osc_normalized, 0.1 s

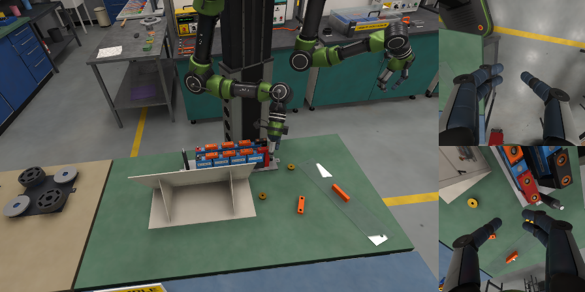R 310 -137 154, -2 1 -100, -68 73 2, 34, tips 0 -26 145, 12 25 146, -12 25 146. L 338 441 266, 0 0 -100, 31 95 0, 29, tips 0 24 145, 12 -22 146, -12 -22 146. Base. Camera 862 -603 859, -67 28 -69, 45 89 -7

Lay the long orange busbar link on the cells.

[0.064, 0.005, -0.009, -0.003, 0.001, -0.122, 0.46, 0.000, 0.000, 0.000, 0.000, 0.000, 0.000, 0.000, 0.000, 0.000, 0.002, 0.002, -0.001, 0.000, 0.000, 0.000, 0.54, 0.000, 0.000, 0.000, 0.000, 0.000, 0.000, 0.000, 0.000, 0.000, 0.000, 0.000, 0.000]
